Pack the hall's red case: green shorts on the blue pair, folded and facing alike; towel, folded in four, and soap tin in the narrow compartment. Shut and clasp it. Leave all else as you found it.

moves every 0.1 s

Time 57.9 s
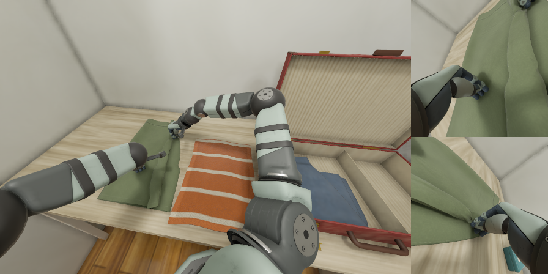C543 R463622377493600504413491549000t512545603i519541605m504536605r489539602e546548332 L436623330500600501565500424000t511450600i518463603m503461605r489461602e440538253 E457543

R515498495
R514499495
R509499496
Rt501494502i499500500m500503500r500501500
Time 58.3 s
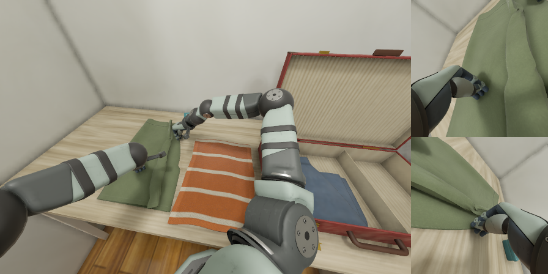C543 R468622375493600504413492549000t512545603i519541605m504537605r489539602e552549331 L436623330500600501565500424000t511450600i518463603m503461605r489461602e440538253 E457543

Rt500492501i500501500m500505500r500503500
R500499499
Rt499494500m499504501
Rt499499499i500495499m499502501
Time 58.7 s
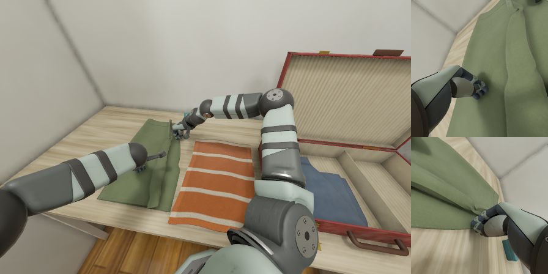C543 R468622375493600504413492549000t512540603i519545606m503538604r489541602e552549331 L436623330500600501565500424000t511450600i518463603m503461605r489461602e440538253 E457543

Rt499500499i500496499
hold
Rt499499499 Lt507475482
hold
Rt498498500i500498500
Rt498499500
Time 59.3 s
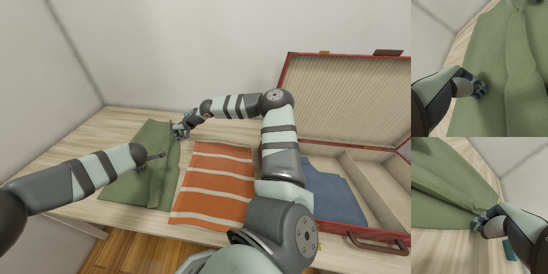C543 R468622375493600504413492549000t512540602i520543606m503538604r489542602e552549331 L436623330500600501565500424000t511450600i518463603m503462605r489461602e440538253 E457543

hold
hold
L500500498
hold
Lm501507496
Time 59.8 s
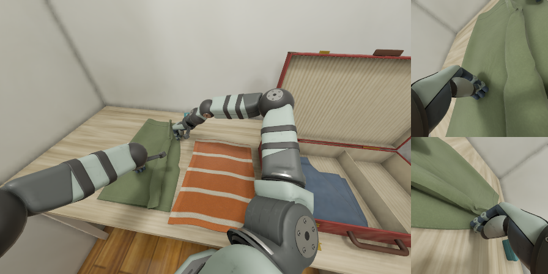C543 R468622375493600504413492549000t512540601i520542606m503538604r489542602e552549331 L437623330500600501565500424000t511449599i518463603m504467602r489461602e440538253 E457543

hold
Rt498499499
Rm499503502
hold
Ri501500500
hold
Rt498499500
Ri500501500
hold
hold
hold
Rm500502501
hold
Rt498499500
hold
hold
hold
Rt497499500
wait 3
Ri501502501
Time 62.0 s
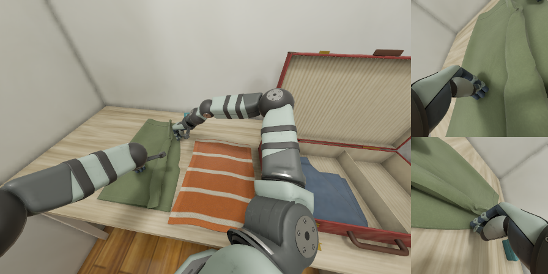C543 R468622375493600504413492549000t512538601i520541605m503539604r489542602e552549331 L437623330500600501565500424000t511449599i518463603m504467602r489461602e440538253 E457543

hold
hold
hold
Rt497499500
hold
Ri499499500
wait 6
Ri500499500
hold
hold
hold
hold
Ri499499499
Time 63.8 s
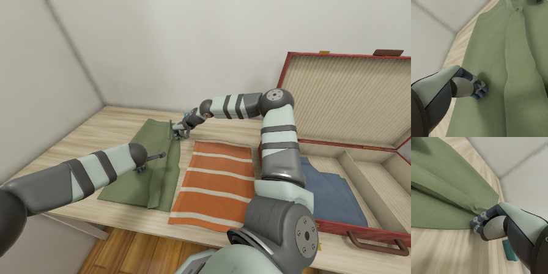C543 R468622375493600504413492549000t512539601i521543606m503539605r489542602e552549331 L437623330500600501565500424000t511449599i518463603m504467602r489461602e440538253 E457543

Rm500501500
hold
Ri499499500
hold
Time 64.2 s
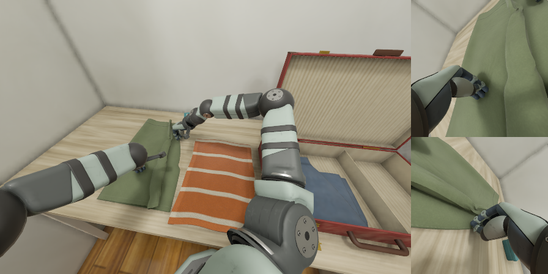C543 R468622375493600504413492549000t512539600i520543605m503539604r489542602e552549331 L437623330500600501565500424000t511449599i518463603m504467602r489461602e440538253 E457543

Ri499498500
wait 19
Rt496500500
hold
hold
hold
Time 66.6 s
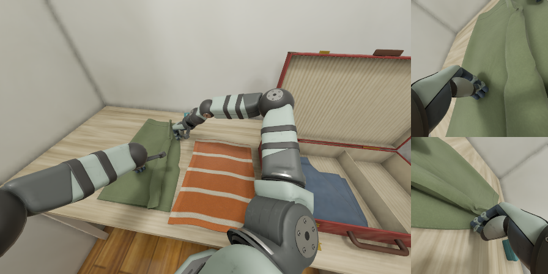C543 R468622375493600504413492549000t512539601i520543606m503539604r489542602e552549331 L437623330500600501565500424000t511449599i518463603m504467602r489461602e440538253 E457543

R500489499t497499500 L501490496t507477483
R500480500t496494501i500501500m500505501r500505501 L502480493t505486491i498512494m500500499r500495501e498491494
R501475500t496483502i500512502m499515502r500514501 L502475492500500500500t503511503i500492502m498483503r499485502
R499476502500499500500t496473502i501521502m499521502r500522501 L503476489499499500500t502535505i501475502m499469503r499473501
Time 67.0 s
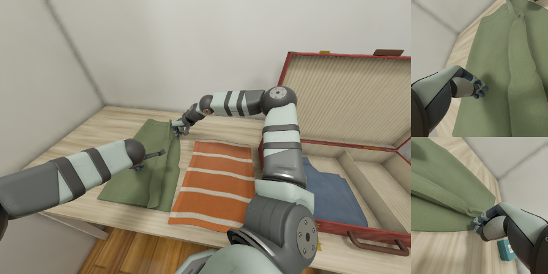C543 R469616376493600504413492549000t510535601i520543606m503543605r489546602e553546330 L437617328500600501565500424000t511449599i518460605m504466602r489457603e439535250 E457543

R492483514499497499500t499475501i500521501m500519501r500517500 L510483476500495500500t501540506i501473501r500475500
R485491527499496497500t501485500i500517499m501514499r501510499 L518489462500491500500t500538505i501478501m499473505r501485499
R481496533499495496500t502494500i498509497m501508499r500506499 L522493453500490500500t499537507i502478503m498474507r501493498
R481496533499495496500t502499501 L522493452500489500500t499523502i499487501m500483503
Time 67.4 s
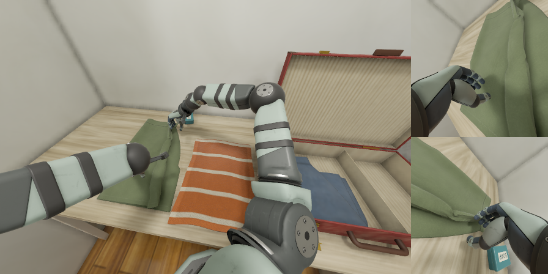C543 R464611383495600503411494546038t509512603i520563607m503563605r489563602e541544331 L442612317500600500571500430022t512476604i519441605m503443604r489434603e440527244 E457543

R481496533498495497500r500503500 L523493452500489499500
R483496532498495497500 L522494455500489500500
R489497520t501501501 L514496470500493500500t501501500
hold
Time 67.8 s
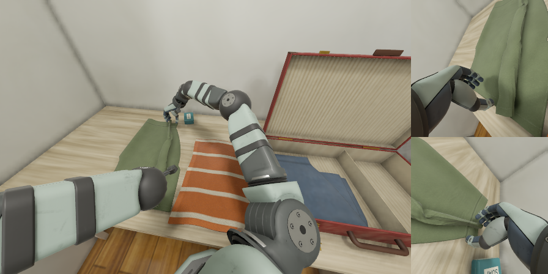C543 R457610397500600499408500538041t511512603i518566606m503565605r489566602e523551332 L451610299500600500581500441044t512489604i518433606m503433605r489432602e444520240 E457543

hold
R501499499501500500500t501501501i499499500
hold
Rt501500500 B501501500
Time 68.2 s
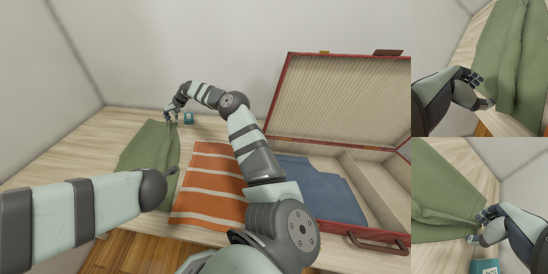C543 R457610397500600500408500538040t512513605i518566606m503565605r490566602e523551332 L451610298500600500581500442045t513489604i518433606m503432605r489432602e444520239 E457543

B506505499
B517514497
B529524496
B539532495
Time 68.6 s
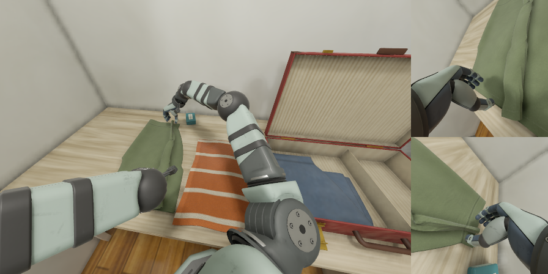C543 R455609398499600500408499538040t512513604i517565606m503565605r490566602e520551332 L450610298500600500581500442045t513489604i518433606m503432605r489432602e442521240 E457543

B544536494
B547538493
B545537493
B539532494
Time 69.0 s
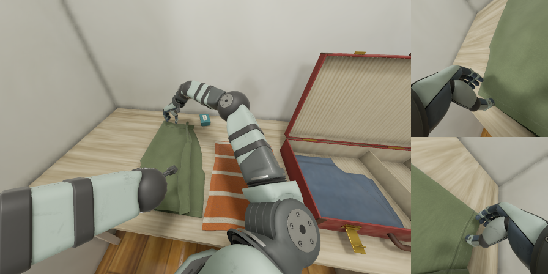C543 R457610397500600500408500538040t512513604i517565606m503565605r490566602e523551332 L451610298500600500581500442045t513489604i518433606m503432605r489432602e445520239 E457543

R502498498 B529524496
B518515498
B507506499
hold
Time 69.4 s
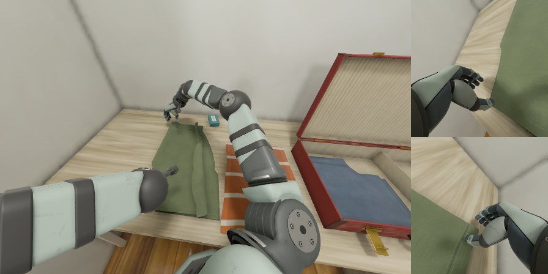C543 R458610397500600500408500538040t512513604i517565606m503565605r490566602e525550332 L452610297501600500581500442045t513489604i518433606m503432605r489432602e446520239 E457543

hold
hold
hold
hold
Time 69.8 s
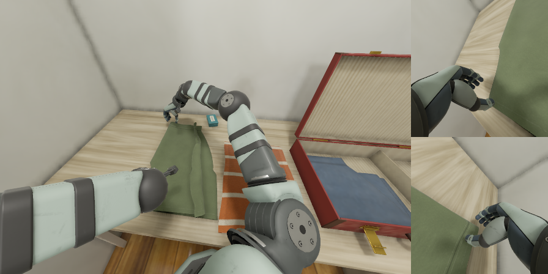C543 R457610397500600500408500538040t512513604i517565606m503565605r490566602e522551332 L451610298500600500581500442045t513489604i518433606m503432605r489432602e444521239 E457543

hold
hold
hold
hold
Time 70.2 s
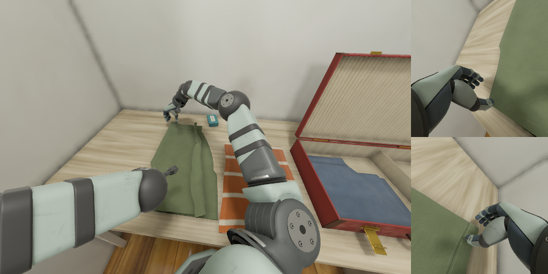C543 R457610397500600500408500538040t512513604i517565606m503565605r490566602e523550332 L451610298500600500581500442045t513489604i518433606m503432605r489432602e444520239 E457543

hold
Le495504503
Le490508506
Le486511507
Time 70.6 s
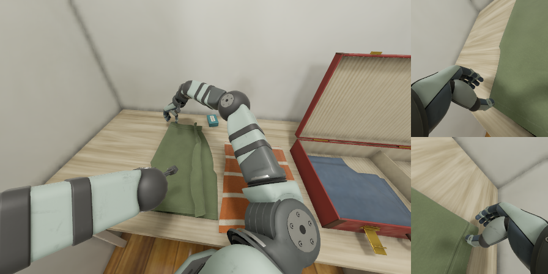C543 R457610397500600500408500538040t512513604i517565606m503565605r490566602e523550332 L451610298500600500581500442045t513489604i518433606m503432605r489432602e442522240 E457543

R500503499 L501504499500499500500
R501509500 L504510499500498500500e507505507
R502513501500499500500 L506515498500497500500e514504508
R502514502 L506516498500497500500e509509511
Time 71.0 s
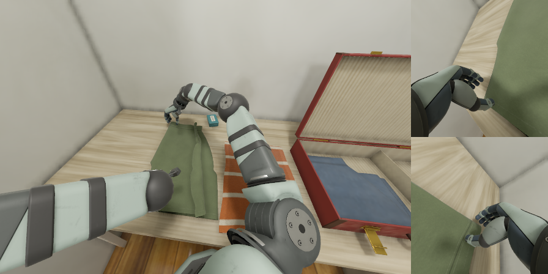C543 R457614398500600500407500538040t512513604i517565606m503565605r490566602e523552333 L453614298500600500583500444045t513489604i518433606m503432605r489432602e443524243 E457543

R501514501 L505516499500497500500e501516515
R500515501500499500500 L505516499500497500500e497520517
R501512500 L504513499e497518514
R501508499 L502509498500499500500
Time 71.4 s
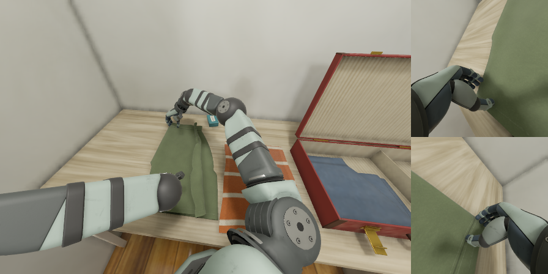C543 R457620399500600500407500537040t512513604i517565606m503565605r490566602e522556333 L455620298500600499585500447045t513489604i518433606m503432605r489432602e443531249 E457543

R501505498 L501505498
R500505498 L500505498
R500505498 L500505499
R500505499 L500505499e497508505
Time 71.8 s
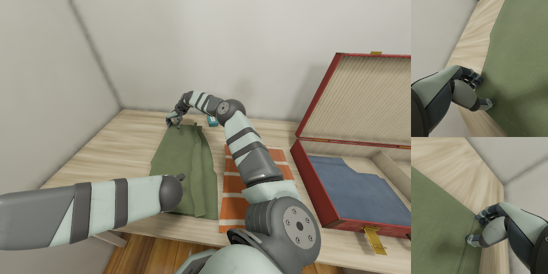C543 R457622399500600500407500537040t512513604i517565606m503565605r490566602e522558334 L455623298500600500585500447045t513489604i518433606m503432605r489432602e443532250 E457543

R501503499i501500499 L500503499e496508505
R501502498
hold
Li499500499
Rt501501500i500501500 Lt500499500i499501499
Rt500504500i500497500m500497500r500496500 L500501499t500496501i500504500m500503501r501504500
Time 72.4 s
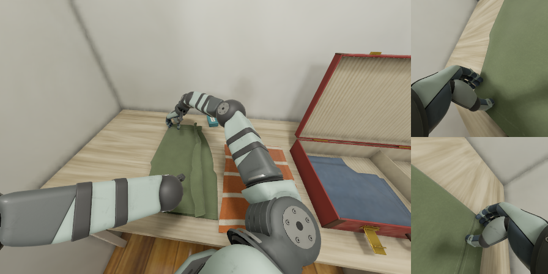C543 R457623399500600500407500536040t512513604i518566605m503565605r490566602e522558334 L454623298500600500585500447044t512489604i517433605m503432605r489432602e442534251 E457543

R502501498t500505500i500496500m500495500r500495500 Lt500495500i500505500m500505500r501505500
Ri500496501 L501501498
R503502498t500505500i500496501m500495500r500495500 L502501498t500495500i500505500m500505500r500505500
Ri500496500m500495500r500495500 L502501497t500495500i500505500m500505500r500505500
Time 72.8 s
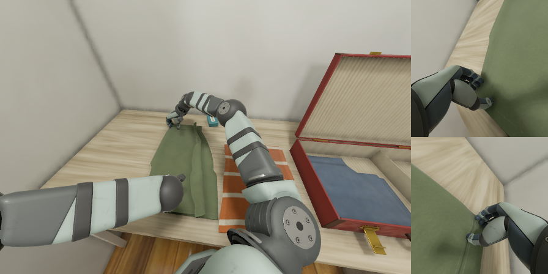C543 R458623399499600500407499536033t512516604i518563606m503561605r490560602e522558335 L455623298500600500585500448037t512486605i518437605m503438605r490438602e442534251 E457543

R503502498t500504500i500495500m500495500r500495500 L502501498
R503502498t500505500i500494500m500495500r500495500 L502501498t500495500i500505500m500505500r500504500
R503502498m500495500r500495500 L502501498t500495500i500505500m500505500r500504500
R503502497t500505500i500494500m500495500r500495500 L502502497t501494500i500505500m500505500r500504500
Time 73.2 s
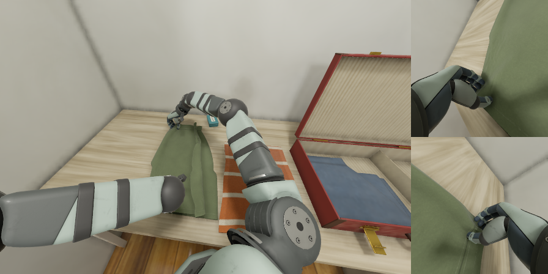C543 R458622399499600500407499536026t512519605i518559606m503557605r490555602e523558335 L456623297500600500585500448030t512484605i518441605m503442605r490442602e443534251 E457543

R503502497t500506500i500493500m500495500r500495500 Lt501494500i500506500m500505500r500504500
R503502498500500499500t500506500i500493500m500495500r500495500 L502502497t501494500i500506500m500505500r500504500
R503502498t500506500i500493500m500494500r500495500 Lt501493500i500506500m500506500r500504500e499506503
Rt500507499i500492499m500494499r500495500 L502502497t500493499i500507499m500506499r500504500
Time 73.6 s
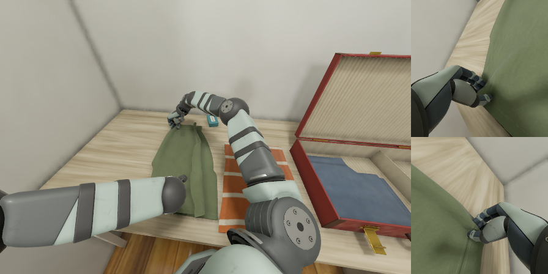C543 R459622399500600500407500536016t512523605i518553606m503551606r490549602e524557335 L456623297500600500585500448021t512479605i518446606m503447606r490448602e443534252 E457543

R503503498t500508499i500491499m500494499r500495500 L502502498500500500500t500492499i500508499m500506499r500504500
R503503498t500508499i500491499m500494500r500494500 L502502497t500492499i500507499m500506499r500504500
R504503498t500503499i500496499m500495500r500494500 L502502497i500506500m500506500r500504500
R503503498i499498499m500494500r500494500 Lt500493500i499507500m500506500r500505500
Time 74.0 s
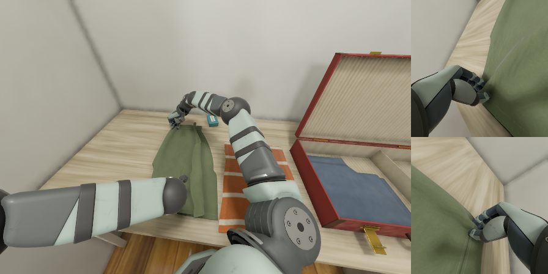C543 R459622398500600500407500536010t512525605i518548606m503547606r489543603e525556335 L457623297500600500585500448012t513475605i518451606m503451606r490451602e443535252 E457543

Rm500493499r500495499 Lt500498499i499507499m500506499r500505500
Rm500495499 Li499509498m500502499r500505500
Rt502520494i499490496m501495497r500499499 Lt500494499i500505499m501503499r500506500
Rt504534486i499482492m501492495 Lt501478493i499513495m501507497r500507500
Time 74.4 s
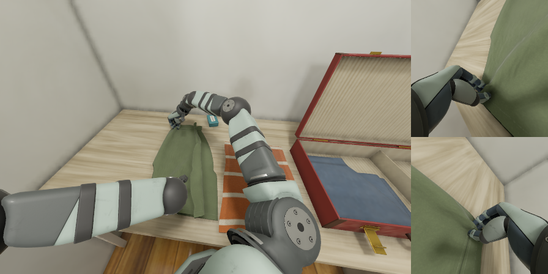C543 R460622398500600500407500536007t513525605i517546605m503544606r489540602e525556335 L457623297500600501585500448008t513475605i518456606m503453606r490457603e443535252 E457543

Rt505542478i499477488m501489493 Lt504465484i498520490m501511494
Lt505459476i497525486m501513493
Rt505539477i498477488m501488493r500498500
Rt505539477
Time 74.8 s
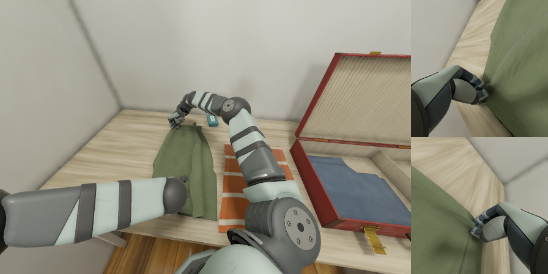C543 R460622398500600500407500536004t513528604i518545605m503544605r489540602e525556335 L457623297500600501585500448003t514471604i518455606m502457605r489460603e443535252 E457543

Rt505539477i498476487m500487493 Lt505461477
Rt505539477i498476487 Li497526486m502511494
Ri498475487
R502499500t505540477 L500499497m502512494
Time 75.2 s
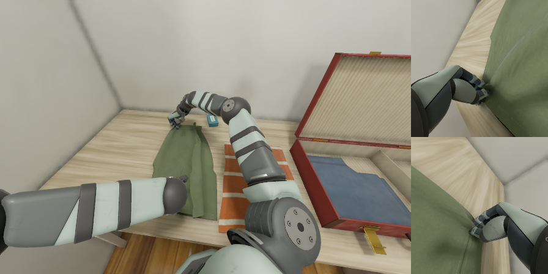C543 R460622398500600500407500536003t513528604i518544606m502543605r489540603e525556335 L457623297500600501585500448002t514470604i518455606m502457605r489460603e443535252 E457543

R502494500m502487493 L499494497t505461477i497527485
R502489500i498475487 L498489498
R503485499t505540477m502486493r501498499 L498486498
R503481499 L498481498499499501500m500512493e504485490
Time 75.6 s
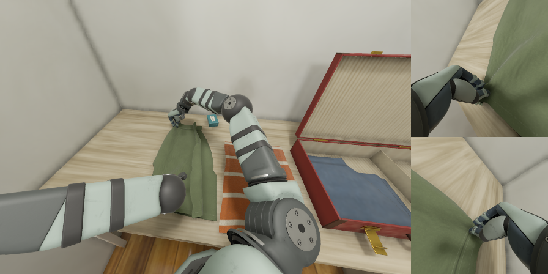C543 R461618398500600500407500536002t514530604i518545606m503543606r489540603e526554334 L456618296500600500585500448002t514470604i518454607m504457605r489461603e442532250 E457543

R503477499i498474486 L497477498e508479486
R503474499m502485492 L497474499500500500500e509477482
R503472498i497472485m502484491 L497473499e508478481
R502472498t504537477 L496472498e509479481
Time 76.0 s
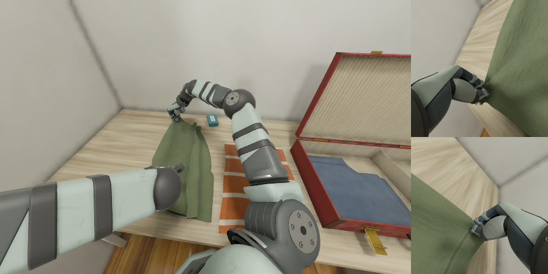C543 R461609398500600500407500536000t515532604i518546607m502543607r489539602e526549332 L455609297500600500585500448002t515469604i518454607m505457605r489461603e445523243 E457543

R502472498 L496472499e510480481
R502479499 L498479499e508486486
R501489499 Le505494494
hold
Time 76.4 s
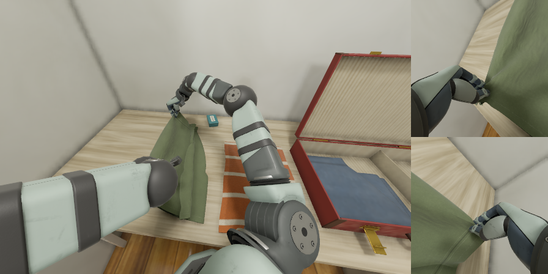C543 R462602398500600500407500537000t515532604i518546606m503543607r489539602e526546331 L454602297500600500585500448002t515469604i518454606m505457605r489461603e448517237 E457543

L499500499
hold
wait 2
L500499498
hold
